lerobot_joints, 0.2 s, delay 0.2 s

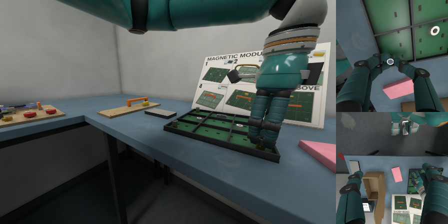R joints 144 77 -63 129 137 -101 2, 290 -150 1085, 0 0 -100, 0 100 0, 126, tips 0 -75 146, 12 74 147, -12 74 147. L joints 119 42 -82 105 -86 82 72, 445 -2 833, 1 0 -100, 96 -28 0, 5, tips 0 11 145, 12 -12 146, -12 -10 146. Torso joints 371. Base. Head 33 16. Camera 172 50 941, 81 52 -27, 54 -84 0
{"right_j1.pos": 144.2, "right_j2.pos": 76.8, "right_j3.pos": -62.6, "right_j4.pos": 128.8, "right_j5.pos": 136.8, "right_j6.pos": -101.3, "right_j7.pos": 2.4, "right_grip.pos": 100, "right_thumb_x.pos": 0.0, "right_thumb_y.pos": -74.9, "right_thumb_z.pos": 145.6, "right_index_x.pos": 11.5, "right_index_y.pos": 73.6, "right_index_z.pos": 146.7, "right_middle_x.pos": -11.5, "right_middle_y.pos": 73.6, "right_middle_z.pos": 146.7, "left_j1.pos": 118.7, "left_j2.pos": 41.8, "left_j3.pos": -82.4, "left_j4.pos": 105.0, "left_j5.pos": -85.8, "left_j6.pos": 82.4, "left_j7.pos": 72.2, "left_grip.pos": 4, "left_thumb_x.pos": 0.0, "left_thumb_y.pos": 11.2, "left_thumb_z.pos": 145.1, "left_index_x.pos": 11.5, "left_index_y.pos": -11.8, "left_index_z.pos": 146.2, "left_middle_x.pos": -11.5, "left_middle_y.pos": -10.4, "left_middle_z.pos": 146.3, "t1.pos": 370.8, "forward.pos": 0.0, "left.pos": 0.0, "turn_left.pos": 0.0, "pan.pos": 32.6, "tilt.pos": 15.6}

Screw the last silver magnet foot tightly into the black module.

{"right_j1.pos": 144.2, "right_j2.pos": 76.7, "right_j3.pos": -62.6, "right_j4.pos": 128.7, "right_j5.pos": 136.8, "right_j6.pos": -101.3, "right_j7.pos": 2.4, "right_grip.pos": 100, "right_thumb_x.pos": 0.0, "right_thumb_y.pos": -74.9, "right_thumb_z.pos": 145.6, "right_index_x.pos": 11.5, "right_index_y.pos": 73.6, "right_index_z.pos": 146.8, "right_middle_x.pos": -11.5, "right_middle_y.pos": 73.6, "right_middle_z.pos": 146.8, "left_j1.pos": 118.2, "left_j2.pos": 41.5, "left_j3.pos": -81.6, "left_j4.pos": 104.8, "left_j5.pos": -86.0, "left_j6.pos": 82.9, "left_j7.pos": 21.1, "left_grip.pos": 0, "left_thumb_x.pos": 0.0, "left_thumb_y.pos": 4.4, "left_thumb_z.pos": 142.5, "left_index_x.pos": 11.5, "left_index_y.pos": -6.1, "left_index_z.pos": 144.2, "left_middle_x.pos": -11.5, "left_middle_y.pos": -6.2, "left_middle_z.pos": 145.0, "t1.pos": 370.6, "forward.pos": 0.1, "left.pos": 0.1, "turn_left.pos": 0.0, "pan.pos": 32.4, "tilt.pos": 15.6}
